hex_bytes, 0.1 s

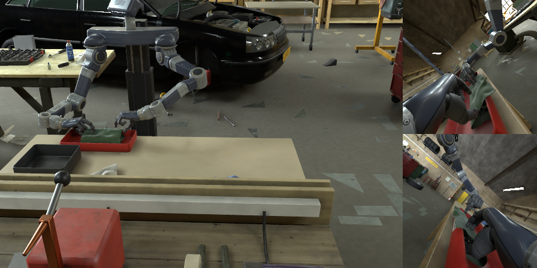R -605 884 1904, 67 74 -7, 74 -68 -4, 36, tips 15 21 125, 24 72 125, 6 72 126, -10 40 66, -21 39 60. L -433 850 1893, -54 84 -3, 84 53 -14, 21, tips 15 -21 125, 15 -73 125, 7 -43 74, -10 -40 66, -21 -39 60. Base. Camera 1744, 0 43 90, 100 1 0

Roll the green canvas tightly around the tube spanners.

803815818800800800A0380080080080080080080080080080080080080080080080982881882C8047F8C6A800800800800800800800800800800800800800800800800800800
